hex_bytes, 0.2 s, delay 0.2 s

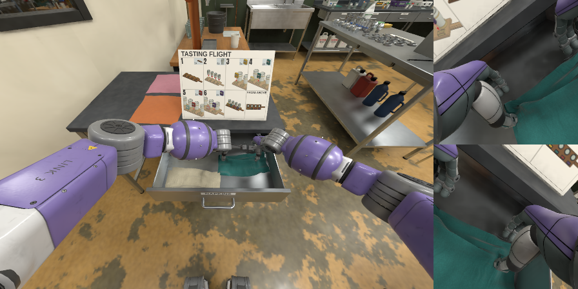R 187 568 418, 0 100 -5, 0 5 100, 46, tips 15 16 124, 21 77 125, 4 77 125, -12 78 122. L 31 567 419, 1 100 -5, 0 -5 -100, 46, tips 15 -16 124, 21 -77 125, 4 -77 126, -12 -78 121. Base. Head 0 50. Camera 1330, 0 77 64, 100 0 0

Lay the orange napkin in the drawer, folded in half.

7F677C7847CB80080186A80080080080080080080080080080080080080088E782833801801855800800800800800800800800800800800800800800800800800
